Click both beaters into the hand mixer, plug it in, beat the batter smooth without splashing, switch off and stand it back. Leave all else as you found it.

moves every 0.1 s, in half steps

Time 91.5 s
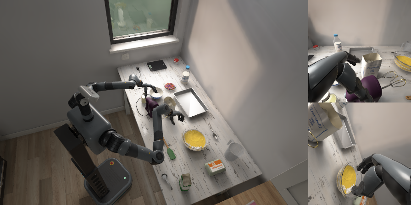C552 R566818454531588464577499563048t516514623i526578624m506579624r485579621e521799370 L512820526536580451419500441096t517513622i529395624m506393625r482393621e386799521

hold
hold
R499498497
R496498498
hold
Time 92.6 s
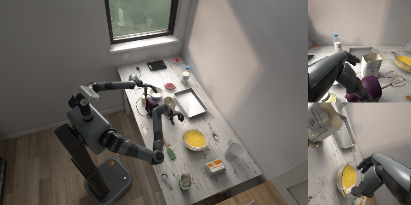C552 R566818454531588464577499563061t516508624i527587626m506584625r485571618e521799369 L512820526536580451419500441096t517513622i529395624m506393625r482393621e386799521

Rt501479497i502518497m500523499r502468456
Rt501487498i501511498r501484459
Rt500494499
Rr500500491
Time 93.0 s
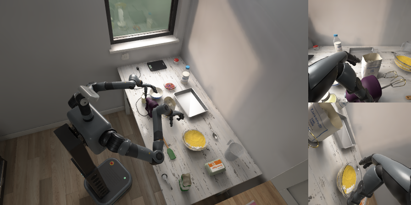C552 R566818454531588464577499563096t517487622i529606623m506606625r487540570e521799369 L512820526536580451419500441096t517513622i529395624m506393625r482393621e386799521

Rr500500497
B501500502
B504500508
B509500517
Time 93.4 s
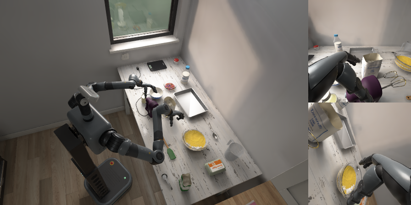C552 R566818455531588464577499563096t517487622i529606623m506607624r487540567e521799371 L512820527536580452419500441096t517513622i529395624m506393625r482393621e386799522

B515500527
R501502507 B520501536
R500502509497498501500 L500504509 B524501545
B528501551
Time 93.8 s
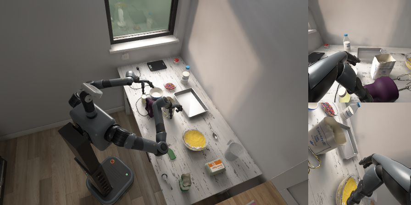C552 R565818478534588468570499572096t517487622i529606623m506607624r487540567e530799389 L504820544541580456426500433096t517513622i529395624m506393625r482393621e379799525

L496500503 B532502556
B536502563
B539503569
L498502504 B541503572
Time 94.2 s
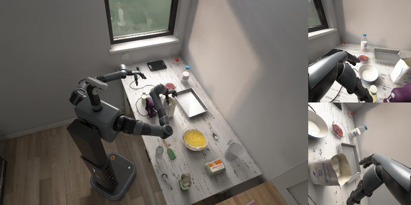C552 R559818513539588474557499582096t517487622i529606623m506607624r487540567e540799425 L488820568547580463438500422096t517513622i529395624m506393625r482393621e366799530

R497500505 B543503577
B544503578
B545504580
L496498498 B546504582
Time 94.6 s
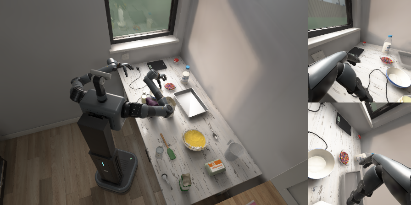C552 R537818568545588485533500594096t517487622i529606623m506607624r487540567e542799473 L454820602556580477461500408096t517513622i529395624m506393625r482393621e349799533

B546504580
B545503577
R498500499 B544503575
B542503573
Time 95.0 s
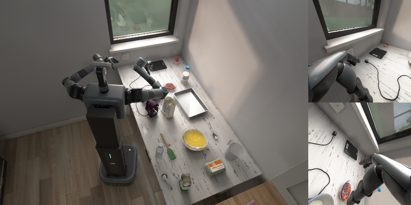C552 R506818612547588496510500600096t517487622i529606623m506607624r487540567e533799520 L417821625560580490484500401096t517513622i529395624m506393625r482393621e331799532

B539503571
B536503564
L500498496 B533502558
R502498496 B529502550
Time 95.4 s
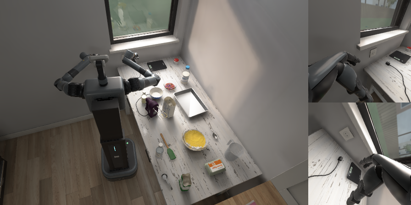C552 R471818641547588505489500599096t517487622i529606623m506607624r487540567e517799556 L381821635560580503504500400096t517513622i529395624m506393625r482393621e317799527

B525502543
B521501536
R504498495 L504498497 B516501527
B511501519
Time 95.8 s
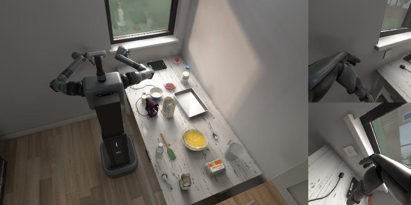C552 R450818654546588511478500598096t517487622i529606623m506607624r487540567e506799575 L362821639560580510516500401096t517513622i529395624m506393625r482393621e309799524

L505496498 B506501512
R504498495 L505496498
hold
R504498497
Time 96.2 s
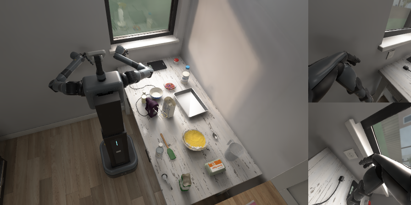C552 R447818656546588512476500597096t517487622i529606623m506607624r487540567e504799578 L359820639560580511517500402096t517513622i529395624m506393625r482393621e308799524

hold
hold
R502518510500498496500t500502500i499494501m500497500 B500500500
R506538520499496488500t500507502i499489501m500492500
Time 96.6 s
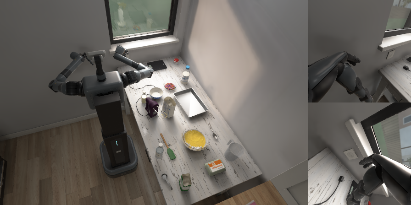C552 R447819656547588512476500597096t517487622i529604624m506606624r487540567e504799578 L359820639559580511518500402096t517513622i529395624m506393625r482393621e308799524

R511558529499496484500t500513502i499485501m500487500
R513570537499494479500t500514501i499488500m500488500
R514578542499492478500i499489500m500488500
R513580544499492478500i500496500m500489500
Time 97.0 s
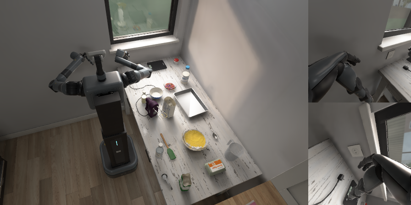C552 R451833664559580513472505596070t517503625i527588625m506592624r487540567e500801579 L359820639559580511517500402096t517513622i529395624m506393625r482393621e308799524

R513584544498492475500t500504498i500496500m500495500
R514582542500490476500m500496500
R513572537500492480500t500506500
R512562532499494484500i500498500m500497500
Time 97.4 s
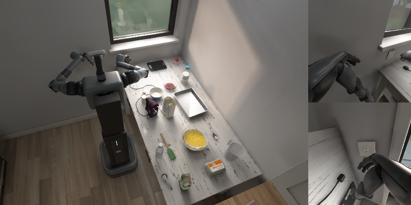C552 R454850673571569515469512594061t517507623i527584625m506585624r487540567e492804581 L359820639559580511517500402096t517513622i529395624m506393625r482393621e308799524

R508546526500494487500t500512500i500494500m500494499r500500498
R506534516501494489500t500504500i500498500m500499500r500500499
R503518508t500499500i500501500m500501500r500500501
Rr500500501
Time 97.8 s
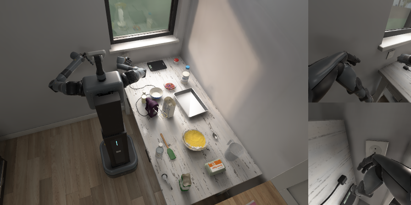C552 R456858677576563517466515593052t517513623i527581625m506582624r487540566e488805582 L359820639559580511517500402096t517513622i529395624m506393625r482393621e308799524

hold
hold
R515516509500502500500
R528532520500504500500
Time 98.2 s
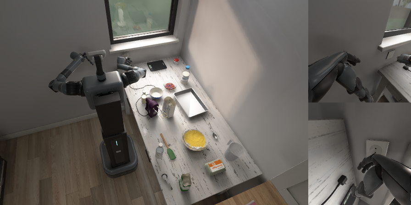C552 R457859678576563517467515593057t517510623i527583625m506583624r487540567e487806582 L359820639559580511517500402096t517513622i529395624m506393625r482393621e308799524

R537542524500504500500e489500504
R539544525500504500500
R534538518
R522530510502502501500
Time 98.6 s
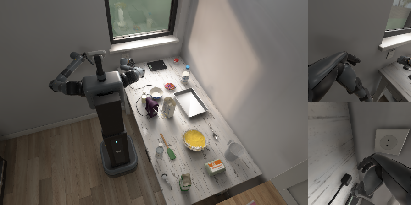C552 R465868683577563515470515594057t517510623i527583625m506583624r487540567e484806583 L359820639559580511517500402096t517513622i529395624m506393625r482393621e308799524

R517526506
R514526502
R514526502
R516526503
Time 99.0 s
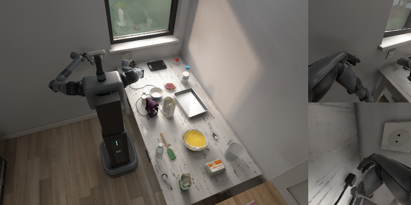C552 R468874684577563515470514594057t517510623i527583625m506583624r487540567e482808582 L359820639559580511517500402096t517513622i529395624m506393625r482393621e308799524

R514524502
R513522501
R508514502
hold
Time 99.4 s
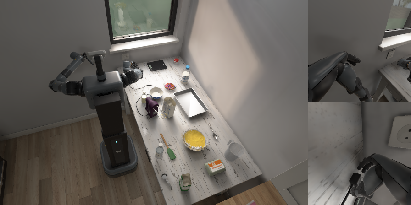C552 R471878685577563515470514594056t517510623i527583625m506583624r487540567e480809582 L359820639559580511517500402096t517513622i529395624m506393625r482393621e308799524

Ri500501500
Rt500504500i500497500m500498500
Rt500506500i500495500m500495500
hold
Rt500505500i500495500m500495500
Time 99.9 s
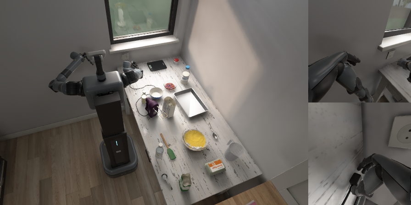C552 R471878685576563515470514594048t517514623i526579625m506580624r487540567e480809582 L359820639559580511517500402096t517513622i529395624m506393625r482393621e308799524

Rt500504500i500495500m500495500
Rt500504500i500495500
Rt500504500i500495500m500496500
R500500500t500504500i500495500m500496500
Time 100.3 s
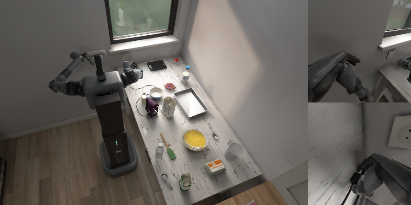C552 R471878685576563515470514594039t517518624i526573625m506574624r487540567e480809582 L359820639559580511517500402096t517513622i529395624m506393625r482393621e308799524

Rt500504500i500495500m500496500
Rt500499500i500499500m500496500
Rm500496501
Rm500496501
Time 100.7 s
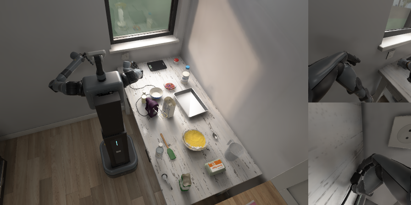C552 R471879685576563515470514594037t516517624i526571625m506570625r487540567e480809582 L359820639559580511517500402096t517513622i529395624m506393625r482393621e308799524

Rm500495500
Rt501508499i500496499m500497498
Rt502521496i499490498m500492496r500500497
Rt503531492i499486496m500488495
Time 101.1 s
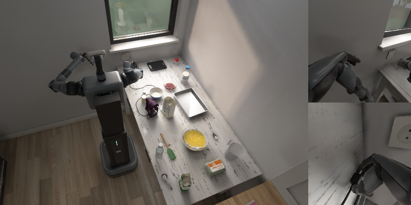C552 R471878685576563515470514594034t517517624i526570624m506568624r487540566e480809582 L359820639559580511517500402096t517513622i529395624m506393625r482393621e308799524

Rt503531492r500500497
Rt503532491i499486496m500487495r500500497
Rt503533490i499486496m500487495r500500497
Rt503534489i499485496r500500497
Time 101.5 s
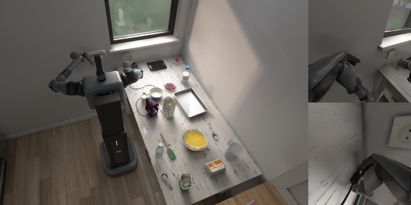C552 R471879685576563515470514594033t516518624i526569624m506567624r487540562e480809582 L359820639559580511517500402096t517513622i529395624m506393625r482393621e308799524

Rt503535489m500486495r500500497
hold
Rt504536489i499484496m500485495r500501497
Rt504537488
Ri499484495m500485494
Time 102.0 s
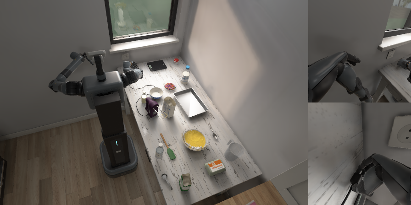C552 R471879685576563515470514594033t516518624i525568624m506567624r487541558e480809582 L359820639559580511517500402096t517513622i529395624m506393625r482393621e308799524

R498496499t504539487i499483495m500484494r500501499
R493476497
R485454495498498499500t504540486r500501499
R475434493495494491500t505541485i499482494m500484493r500501499
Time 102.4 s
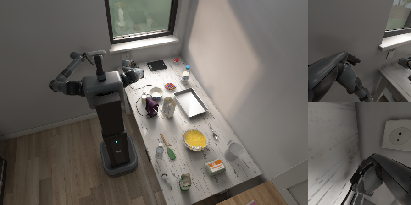C552 R469872684577562515469515594033t516518624i525568624m506566624r487542557e483808582 L359820639559580511517500402096t517513622i529395624m506393625r482393621e308799524

R469428490492488483500m500483493
R470448493489482477500
R478476496488480474500
R481492498486480474500
